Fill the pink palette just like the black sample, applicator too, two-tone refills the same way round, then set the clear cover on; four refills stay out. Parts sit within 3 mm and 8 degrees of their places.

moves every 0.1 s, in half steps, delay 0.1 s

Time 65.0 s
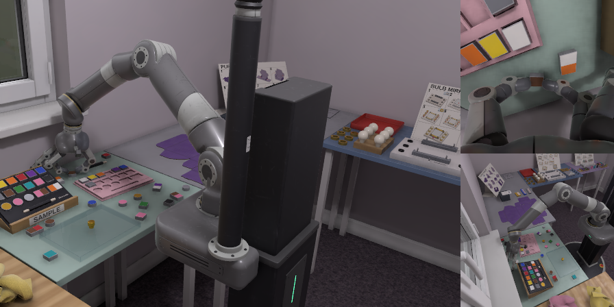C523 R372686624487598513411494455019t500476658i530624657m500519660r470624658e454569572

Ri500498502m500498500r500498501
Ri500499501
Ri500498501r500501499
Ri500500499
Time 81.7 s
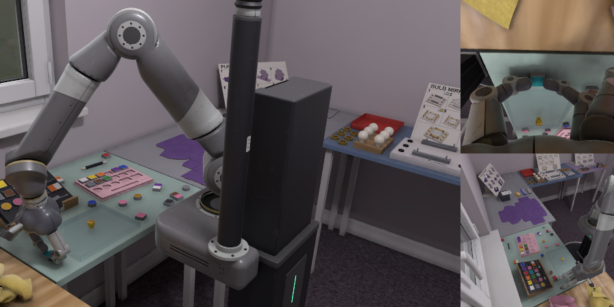C523 R397686502505598518418494556019t500478659i530625657m500520661r470624657e452541505

Ri500495504m500498498r500498502
Rt500501499i500497503m500498499r500497502
Ri500498501r500496503
Ri500498502
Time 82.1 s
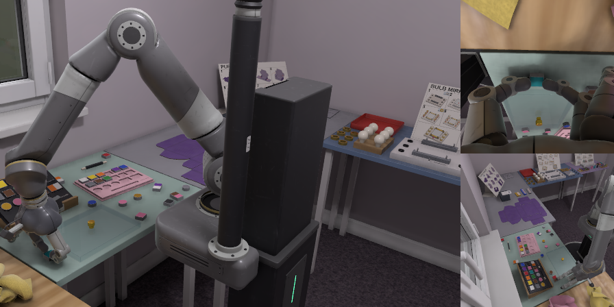C523 R397686502505598518418494556019t500477658i530621660m500519660r470621660e452541505

Rr500498502
hold
R500498500i500501499
R500494500
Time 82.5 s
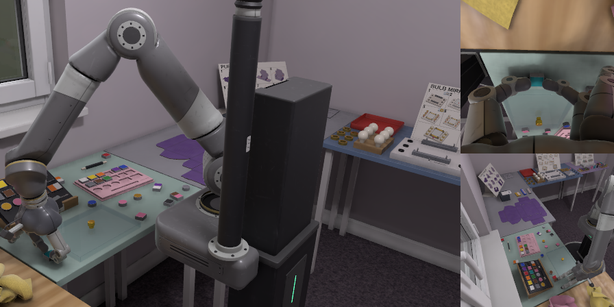C523 R397686502505598518418494556019t500477658i530619662m500519660r470619662e452541505

R498484499
R499474502
R511466528500502500500
R524464560
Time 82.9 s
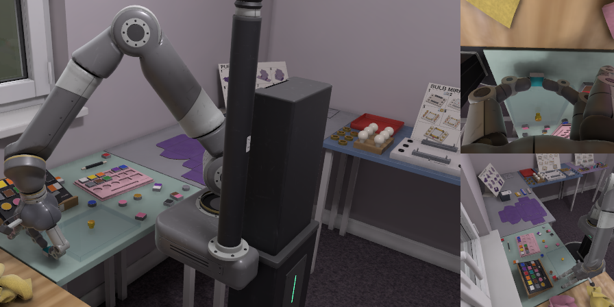C523 R397682503505598518418494556019t500477658i530618663m500519660r470618663e454539505

R528468584498502499500
R526474594
R524480598500502500500
R523484599
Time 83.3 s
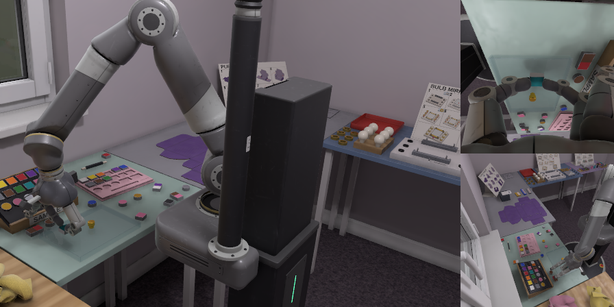C523 R402676522505598517418494557019t500477658i530618663m500519660r470618663e463534512

R521488603501504498500
R516490602
R514492601
R514492601500502500500
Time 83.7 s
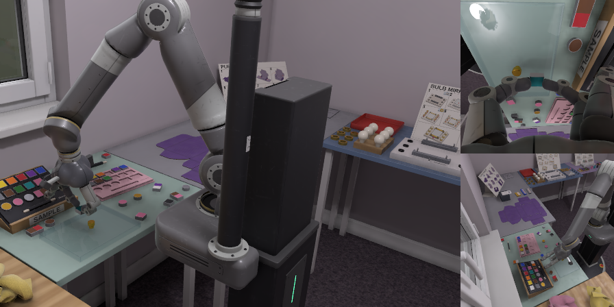C523 R407673544506598517419495559019t500477658i530618663m500519660r470618663e468532519

R513494603500504500500
R513498603503504499500
R512500602
R512500602502502501500e497512546
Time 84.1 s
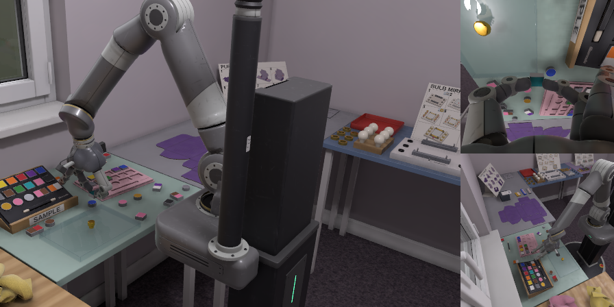C523 R410672567506598517421495561019t500477658i530618663m500519660r470618663e469533527

R510502605502504501500
R509504602500504500500
R506506600
R505510602502502501500
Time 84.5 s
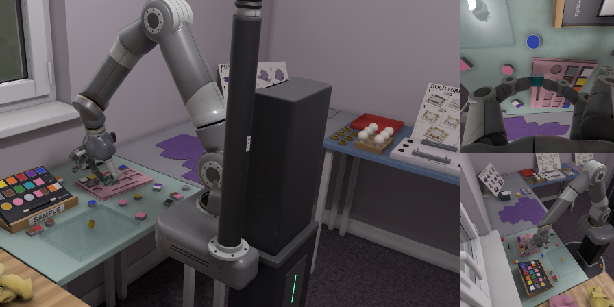C523 R412673589507598516422495562019t500477658i530618663m500519660r470618663e467536537

R503514604
R503516601502502501500
R498520593
R495524584502502501500
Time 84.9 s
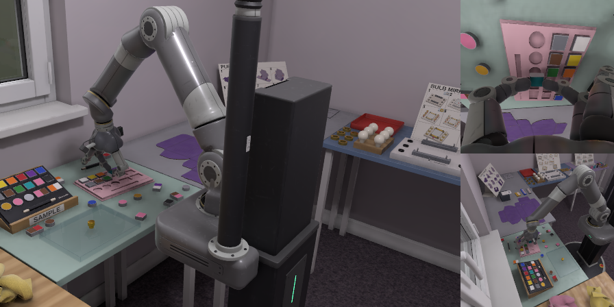C523 R412676612507598517423495564019t500477658i530618663m500519660r470618663e464543549

R493522557
R494516532
R494508513
R498502503
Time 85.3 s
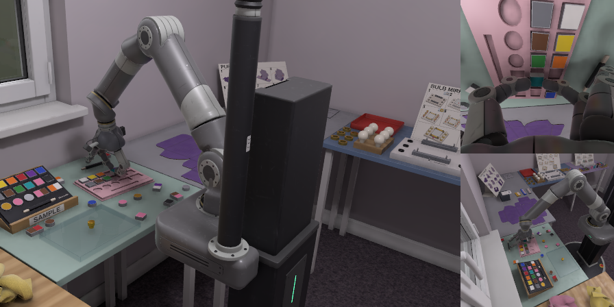C523 R411680623507598517423495564019t500477658i530618663m500519660r470618663e461550557

hold
hold
R500504500
R500510500
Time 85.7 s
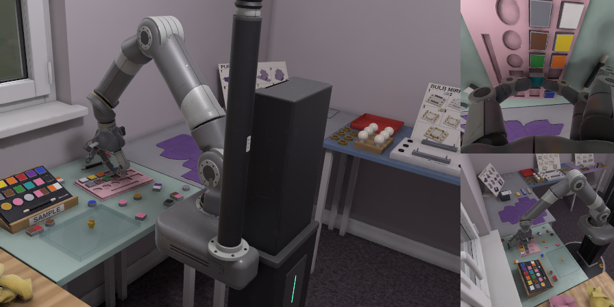C523 R411681623507598517423494564019t500477658i530618663m500519660r470618663e460550557

R501512498
R501512498
R500510500
R500510500
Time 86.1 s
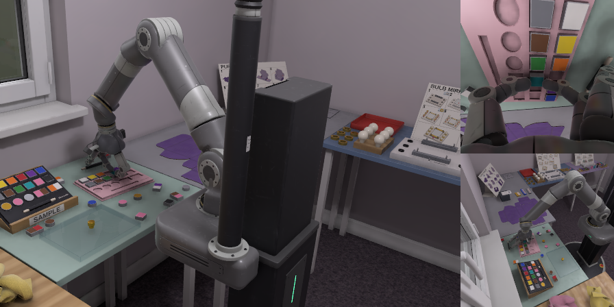C523 R411683623507598517423494564019t500477658i530618663m500519660r470618663e460551558

R500508500
R500508500i500502498
Rt500501500i500501499m500499500
Rt500499500i500501500m500501500
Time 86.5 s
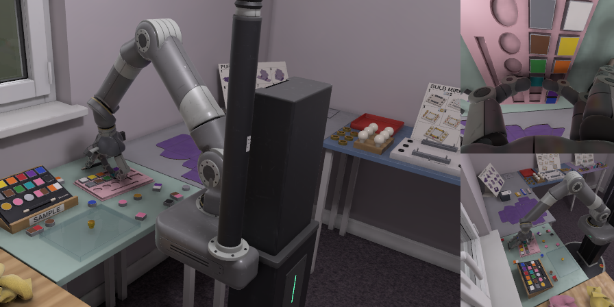C523 R411685623507598517423494564019t500477658i530618663m500519660r470618663e459552559

Rt500497500m500502500
hold
Rt500499500i500504497m500502500r500503498
Ri500505496r500505496
Rt500501500i500505496r500504496
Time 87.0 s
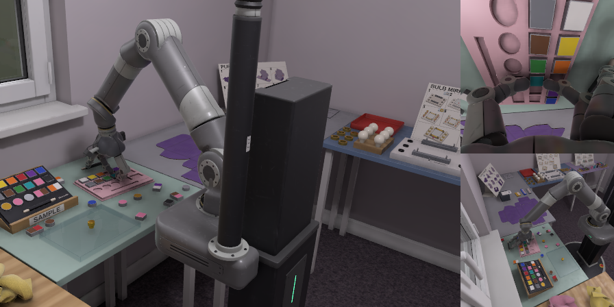C523 R411685623507598517423494564024t500475658i530620661m500521660r470620661e459552559

Ri500503497r500503497
Rr500504497
Ri500503498
R498498499i500504496r500503497
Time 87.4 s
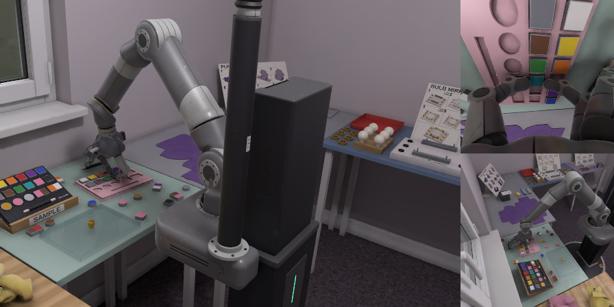C523 R411685623507598517423494564023t500475658i530621660m500522660r470622659e459552559

R498486496i500503497
R501474491t500498500m500502500
R518474464496494502500
R539482435492488505500
